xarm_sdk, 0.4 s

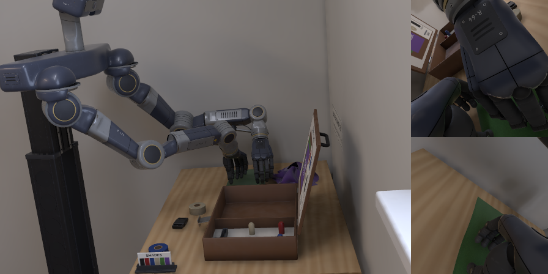R 441 279 28, 0 0 -100, -1 100 0, 36, tips 15 21 124, 21 72 125, 4 73 125, -12 72 122, -28 75 109. L 538 293 27, -1 0 -100, -22 97 0, 48, tips 15 -15 124, 21 -78 125, 4 -78 125, -13 -79 122, -28 -81 110. Base. Camera 956 -1559 696, -30 92 -25, 95 28 -10
right.set_servo_cartesian([441.2, 278.8, 28.5, 179.8, -0.2, -179.4])
right.set_gripper_position(319)
right.move_thumb(15.1, 21.3, 124.2)
right.move_index(21.2, 72.1, 125.3)
right.move_middle(4.3, 72.6, 125.1)
right.move_ring(-12.3, 72.4, 121.7)
right.move_little(-27.5, 74.8, 109.5)
left.set_servo_cartesian([538.3, 292.5, 27.3, -179.9, -0.6, -167.1])
left.set_gripper_position(427)
left.move_thumb(15.1, -15.2, 124.1)
left.move_index(21.0, -78.4, 125.1)
left.move_middle(4.1, -78.3, 125.1)
left.move_ring(-12.8, -78.7, 121.5)
left.move_little(-27.7, -80.7, 109.6)
base.move(0.0, 0.0, 0.0)

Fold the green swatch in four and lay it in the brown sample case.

right.set_servo_cartesian([440.8, 278.5, 13.2, 179.7, -0.1, -179.4])
right.set_gripper_position(320)
right.move_thumb(15.3, 21.1, 124.3)
right.move_middle(4.3, 72.2, 125.1)
right.move_ring(-12.3, 72.5, 121.7)
right.move_little(-27.6, 75.0, 109.5)
left.set_servo_cartesian([537.2, 292.4, 12.7, -179.9, -0.4, -167.1])
left.set_gripper_position(428)
left.move_thumb(15.1, -15.0, 124.1)
left.move_index(20.9, -78.5, 125.1)
left.move_middle(4.1, -78.4, 125.1)
left.move_ring(-12.4, -78.7, 121.5)
left.move_little(-27.6, -80.9, 109.6)
base.move(-0.1, 0.0, 0.0)
